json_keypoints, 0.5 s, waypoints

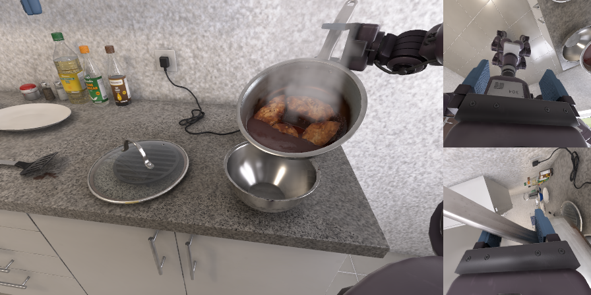R 529 -620 1221, 95 30 0, -3 8 -100, 61. L 460 -10 1333, 0 0 -100, 0 -100 0, 94. Camera 191 -54 1342, 65 -49 -58, -60 -80 0
{"right": {"points": [414.5, -656.5, 1221.6, 530.0, -623.4, 1261.7, 527.6, -616.6, 1180.8]}, "left": {"points": [460.4, -9.7, 1453.4, 460.3, -66.6, 1333.3, 460.2, 47.4, 1333.4]}}

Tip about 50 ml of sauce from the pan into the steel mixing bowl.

{"right": {"points": [412.6, -651.1, 1230.7, 528.6, -619.3, 1265.9, 525.2, -610.1, 1194.1]}, "left": {"points": [459.2, -8.4, 1453.8, 459.2, -65.5, 1333.9, 459.1, 48.5, 1333.8]}}
